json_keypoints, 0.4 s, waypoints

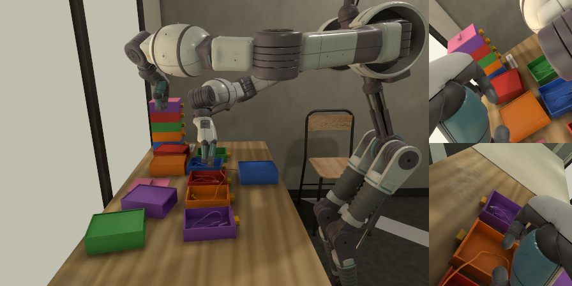R 640 244 124, 0 -1 -100, -5 100 -1, 18, tips 24 31 133, 26 83 135, 9 55 93. L 819 139 305, 0 0 -100, 2 100 0, 24, tips 24 -27 133, 25 -89 136, 9 -54 93. Base. Camera 589 1196 509, 3 -95 -31, -100 -3 -3
{"right": {"points": [640.1, 244.9, 244.4, 641.1, 225.1, 124.5, 639.3, 263.2, 124.3], "thumb": [23.9, 30.6, 133.3], "index": [25.5, 83.5, 135.1], "middle": [8.9, 54.7, 93.0]}, "left": {"points": [819.1, 138.9, 425.4, 819.0, 160.5, 305.3, 818.3, 116.9, 305.4], "thumb": [23.9, -27.5, 133.1], "index": [24.8, -88.8, 135.6], "middle": [8.9, -54.0, 93.1]}, "base": [0.0, 0.0, 0.000]}

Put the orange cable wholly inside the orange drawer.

{"right": {"points": [612.4, 207.5, 258.2, 611.1, 187.9, 138.4, 611.2, 225.2, 138.1], "thumb": [23.9, 32.3, 132.8], "index": [25.5, 82.8, 135.3], "middle": [7.9, 54.7, 93.3]}, "left": {"points": [819.2, 139.5, 425.2, 819.1, 161.2, 305.1, 818.4, 117.4, 305.2], "thumb": [24.0, -26.8, 133.2], "index": [24.6, -88.8, 135.5], "middle": [8.9, -54.0, 93.2]}, "base": [0.1, 0.0, 0.000]}
